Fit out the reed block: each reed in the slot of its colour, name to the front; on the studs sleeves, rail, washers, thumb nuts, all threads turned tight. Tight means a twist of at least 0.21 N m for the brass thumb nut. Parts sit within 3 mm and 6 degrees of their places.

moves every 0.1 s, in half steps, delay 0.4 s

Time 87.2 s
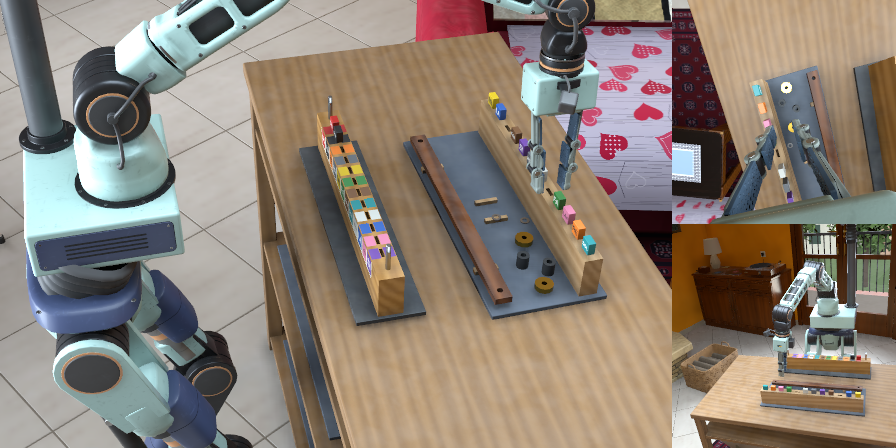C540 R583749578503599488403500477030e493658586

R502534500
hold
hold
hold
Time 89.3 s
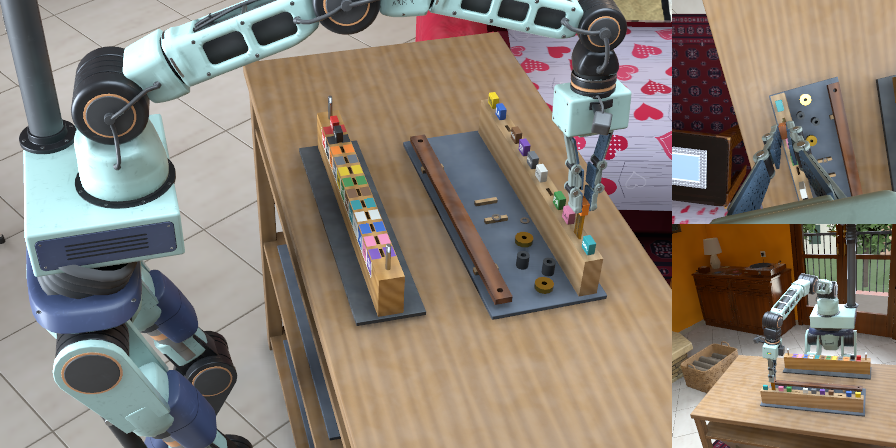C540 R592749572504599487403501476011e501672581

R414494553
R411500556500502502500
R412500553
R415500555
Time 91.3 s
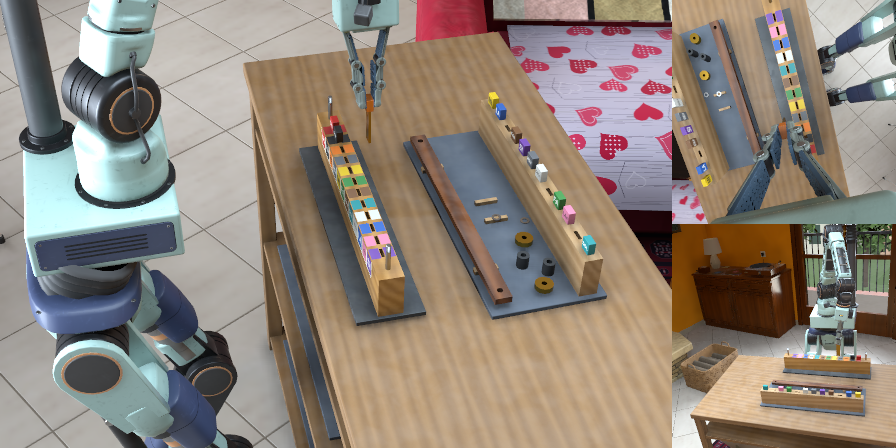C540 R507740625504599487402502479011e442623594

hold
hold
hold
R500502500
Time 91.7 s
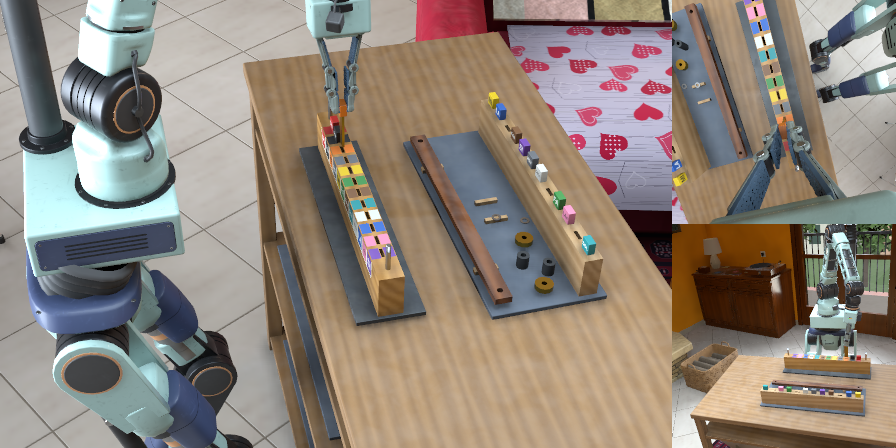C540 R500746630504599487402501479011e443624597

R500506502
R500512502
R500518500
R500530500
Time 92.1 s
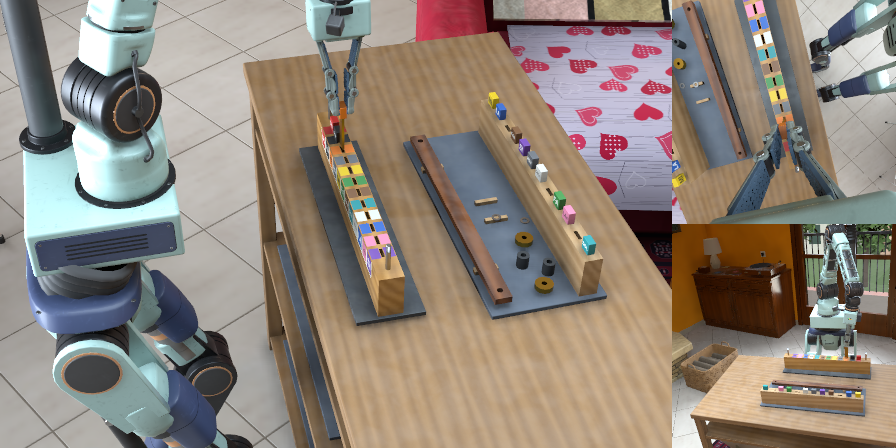C540 R500747629504599487402501479011e443624597

R500540500e512512524
R500548500
R500552500
R500546500
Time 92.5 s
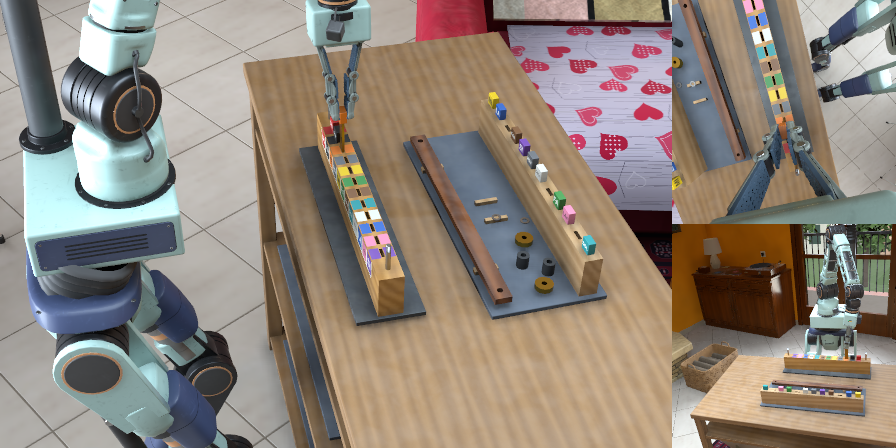C540 R500751630503599487402501479011e445625599

R500536500
R500520500
hold
hold
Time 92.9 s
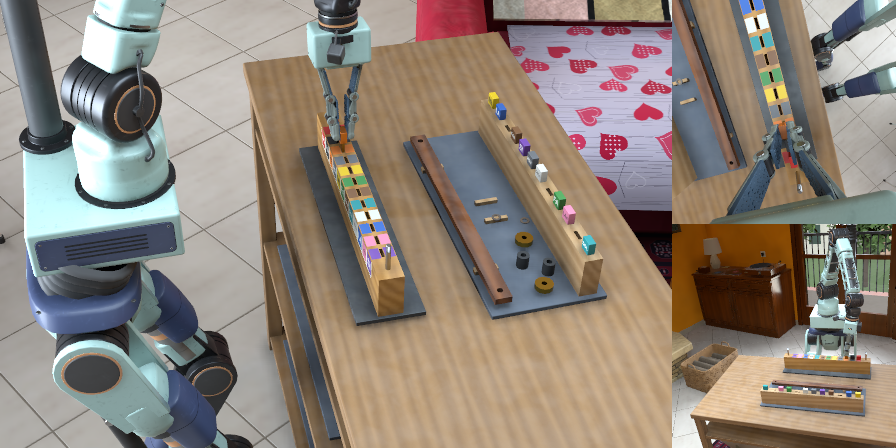C540 R501761630503599487402500479011e448628603

R500502500500500500519
hold
hold
hold
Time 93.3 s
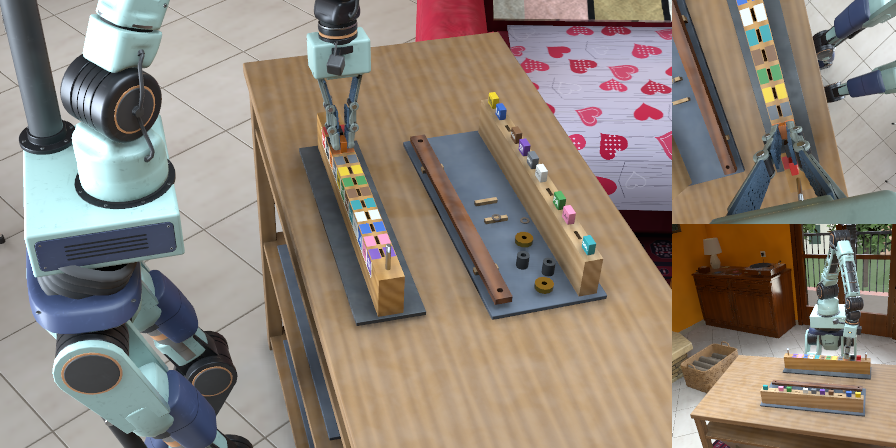C540 R501764630504599487402501479011e450629606

hold
hold
R500490500
R500474500
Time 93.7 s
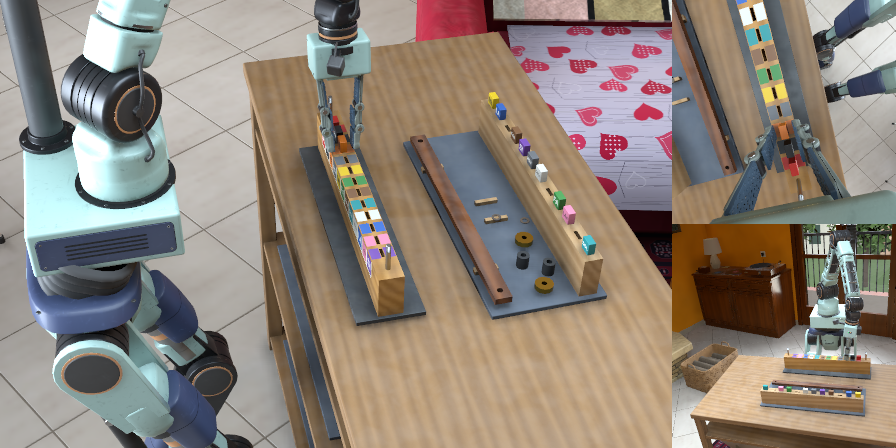C540 R501764630504599487402501479030e450629606

R506452499
R518428497
R540432494
R569454489502500501500
R591480485504500501500
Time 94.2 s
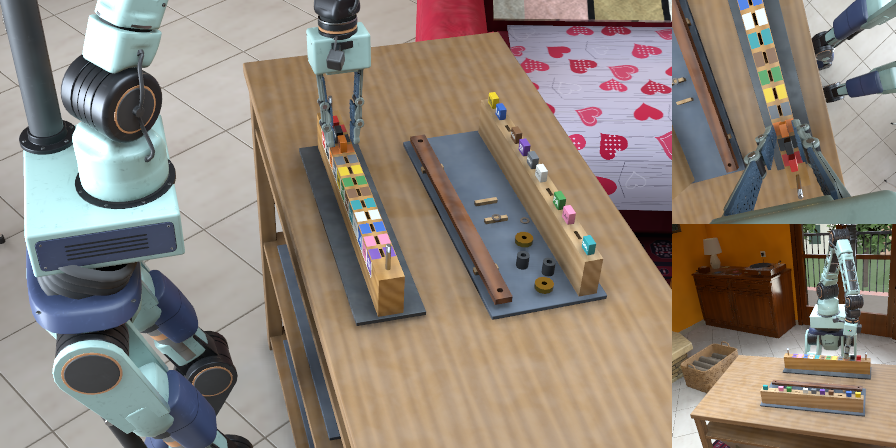C540 R501758630504599488402501479030e448627603

R599494485504498501500
R599500485504498501500
R599500485504500501500
R599500485506500499500
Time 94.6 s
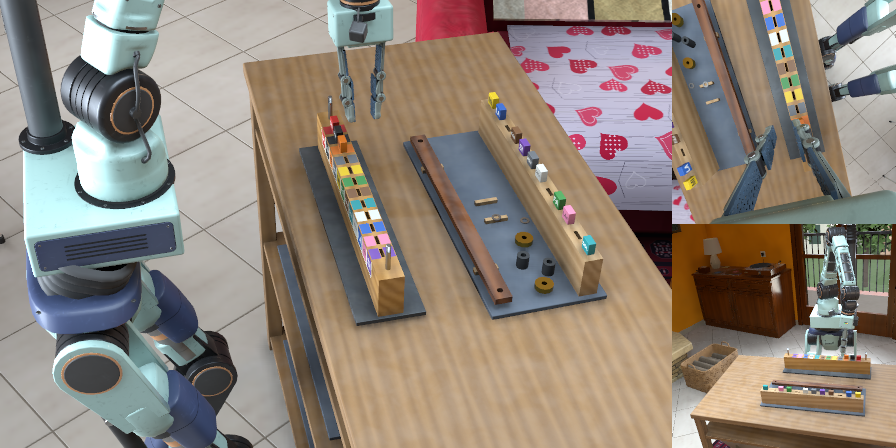C540 R515748627503599489402501478030e451627599

R601500484506498499500
R597500485506498499500e561544503
R599500485504500499500
R599500485504500499500
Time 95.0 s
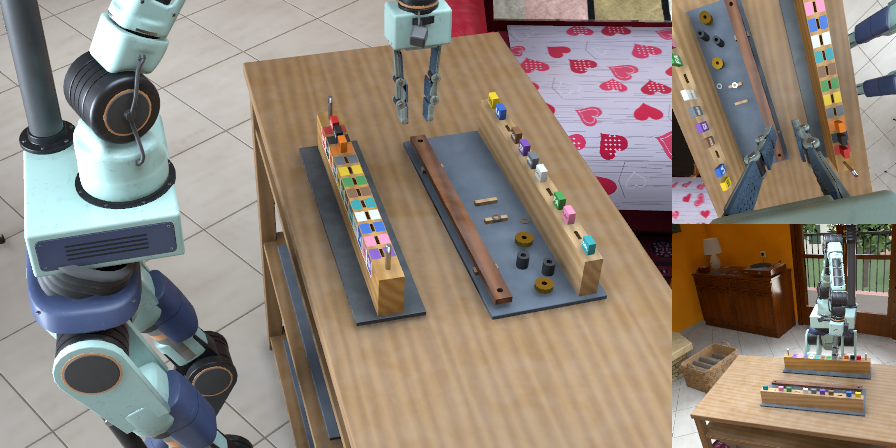C540 R537747624502600493402500478030e465635600

R599502485506500499500
R597510485506498499500
R594524486506498499500
R576544489504500499500
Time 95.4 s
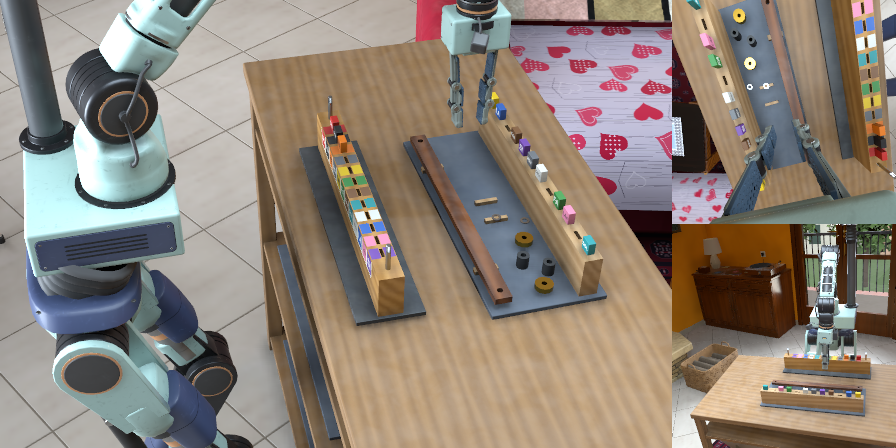C540 R559747621501600496403500477030e479646600

R546568494
R520574499501500498500
R507558502
R500536500
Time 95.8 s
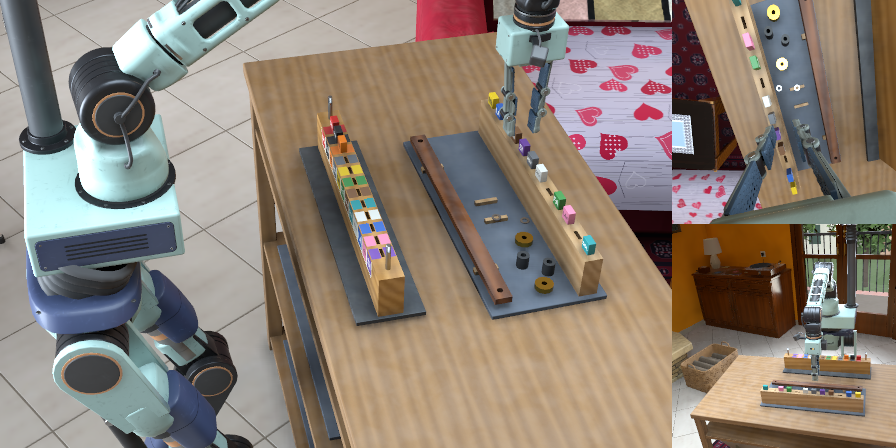C540 R577751618501600499403500476030e491660598

hold
hold
hold
hold
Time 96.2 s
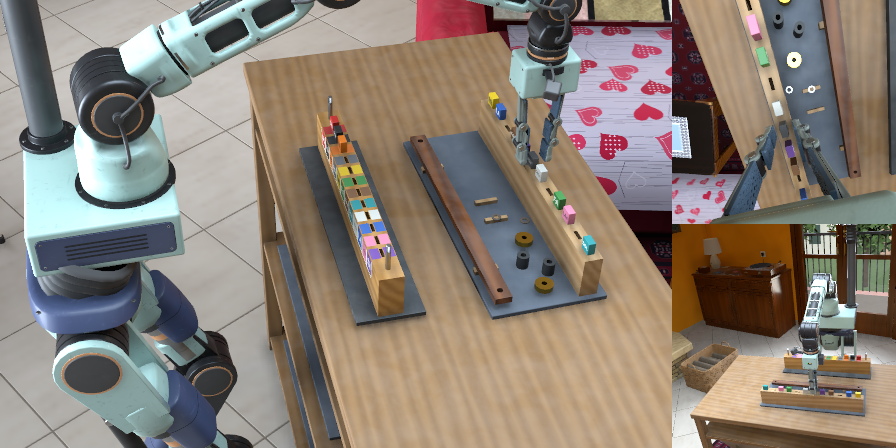C540 R581765617501600499403501476030e498672598

R500500500500500500478
hold
hold
hold
hold
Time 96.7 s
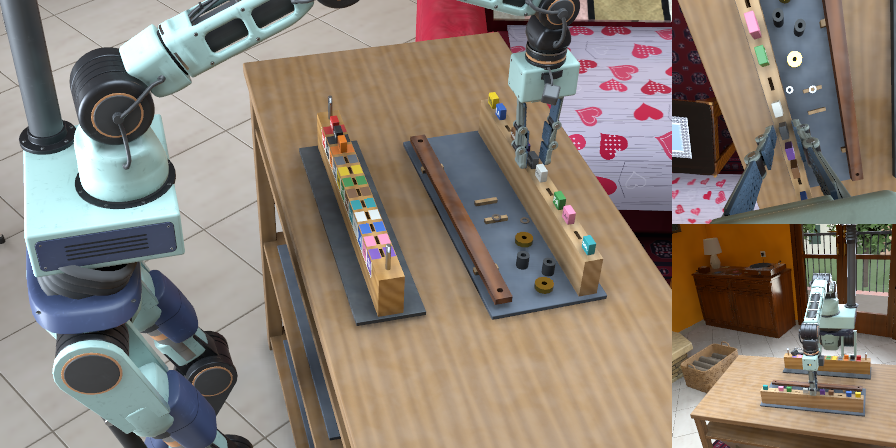C540 R581765617501600500403501476030e498672598

hold
R500490500500500500496
R500470500
R500450500
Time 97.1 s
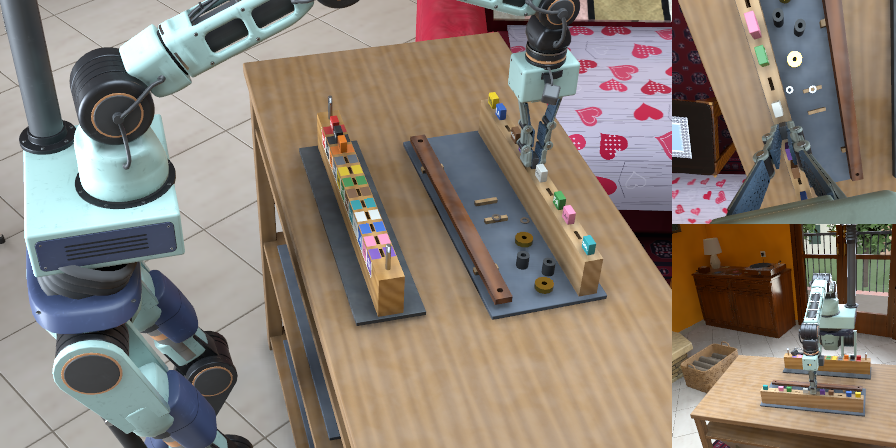C540 R581765617501600500403501476011e498672598

R500440500
R500436500
R500436500
R480444501
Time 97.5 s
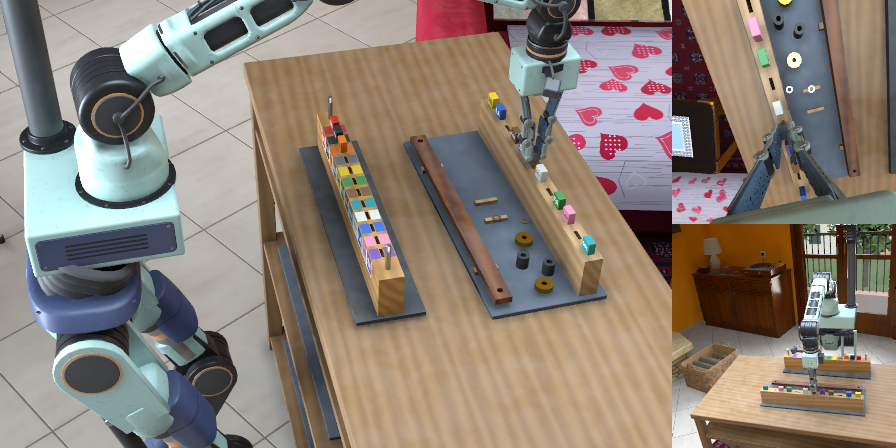C540 R581761617502600500403502476011e497670598

R447458503
R417474505e434408507
R404488504e427412506
R400496505500502502500
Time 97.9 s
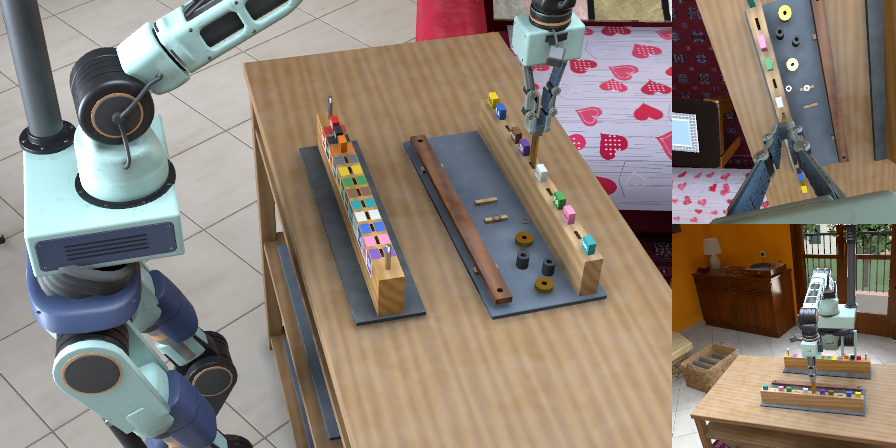C540 R579746617502600500403501476011e494663597

R400498503
R398500505499502502500
R398500505
R400500505
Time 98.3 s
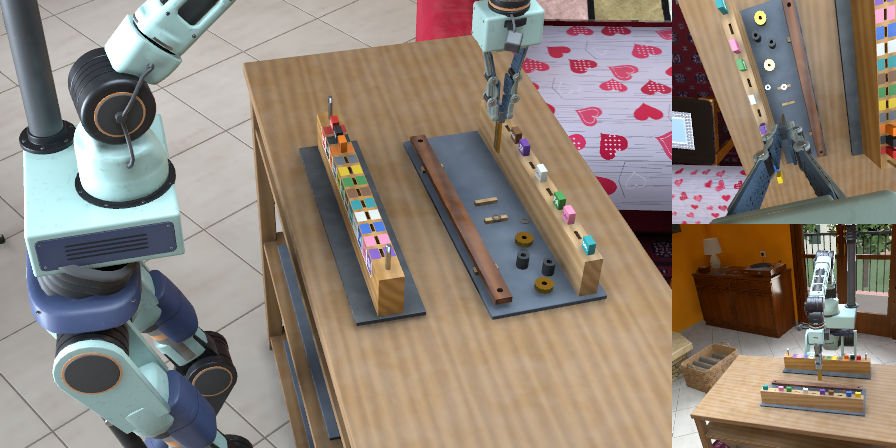C540 R560742618503600500403503477011e478644597

R400500505
R402500504
R400500505500502502500
R400502505
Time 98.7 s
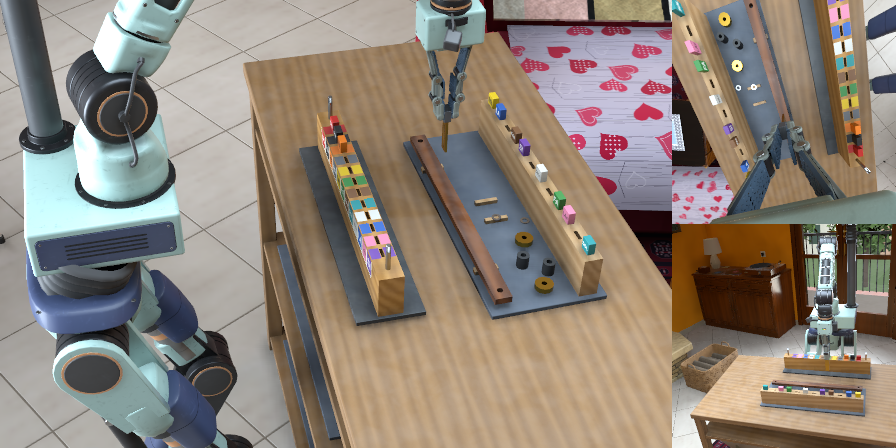C540 R540743619502600500403502478011e466634595

R402508504
R421516506
R445522504
R471520501
